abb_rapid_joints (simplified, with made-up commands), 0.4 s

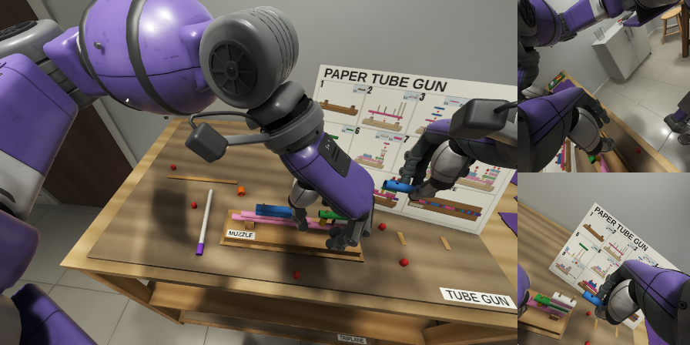R joints 126 44 -77 132 69 -91 74, 450 -73 206, 0 -1 -100, 98 20 0, 9, tips 15 34 124, 24 58 125, 6 58 125, -10 43 55. L joints 124 51 -80 136 102 -60 -3, 332 30 180, 0 0 -100, -3 100 0, 27, tips 15 -26 125, 24 -68 125, 6 -68 126, -10 -40 66. Torso joints 372. Base. Head 28 46. Camera 175 38 432, 61 33 -72, 47 -88 0
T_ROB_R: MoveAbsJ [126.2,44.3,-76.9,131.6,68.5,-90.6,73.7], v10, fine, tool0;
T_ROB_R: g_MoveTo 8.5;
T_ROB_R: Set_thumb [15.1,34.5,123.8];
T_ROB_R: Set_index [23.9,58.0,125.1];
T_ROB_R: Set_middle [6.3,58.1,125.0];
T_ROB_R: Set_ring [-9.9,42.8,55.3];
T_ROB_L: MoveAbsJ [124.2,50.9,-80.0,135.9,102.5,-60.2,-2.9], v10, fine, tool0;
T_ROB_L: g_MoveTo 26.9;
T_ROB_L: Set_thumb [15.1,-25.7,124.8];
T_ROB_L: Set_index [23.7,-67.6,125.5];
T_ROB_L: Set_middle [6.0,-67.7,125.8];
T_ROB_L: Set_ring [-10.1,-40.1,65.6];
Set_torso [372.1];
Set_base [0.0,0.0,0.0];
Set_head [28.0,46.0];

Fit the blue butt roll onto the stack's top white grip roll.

T_ROB_R: MoveAbsJ [125.4,37.8,-76.6,130.4,68.7,-88.3,70.5], v150, fine, tool0;
T_ROB_R: g_MoveTo 0.0;
T_ROB_R: Set_thumb [16.1,45.5,120.2];
T_ROB_R: Set_index [23.0,52.3,122.9];
T_ROB_R: Set_middle [5.4,52.7,122.4];
T_ROB_L: MoveAbsJ [112.5,51.3,-88.0,135.0,94.6,-55.0,-18.7], v300, fine, tool0;
T_ROB_L: g_MoveTo 27.3;
T_ROB_L: Set_thumb [15.3,-25.8,124.8];
T_ROB_L: Set_index [23.6,-67.6,125.5];
T_ROB_L: Set_middle [5.9,-67.7,125.8];
T_ROB_L: Set_ring [-10.4,-40.3,65.1];
Set_head [27.9,46.0];
